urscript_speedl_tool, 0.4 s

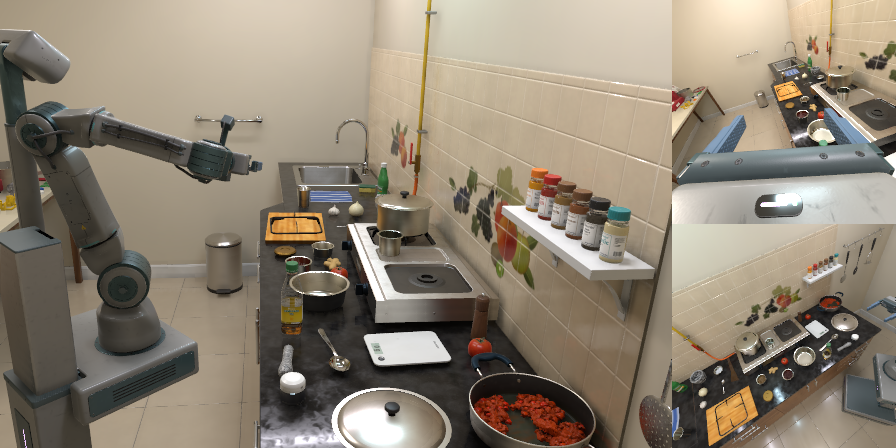R -238 304 1388, 9 22 97, 99 12 -12, 110. Base. Camera 861, 1 31 95, 100 -3 0

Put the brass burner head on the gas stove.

speedl(in_tool([0.000, 0.000, 0.000, 0.00, 0.00, 0.00]), a=5)
rq_move(0)
set_base([-0.074, -0.008, 0.548])
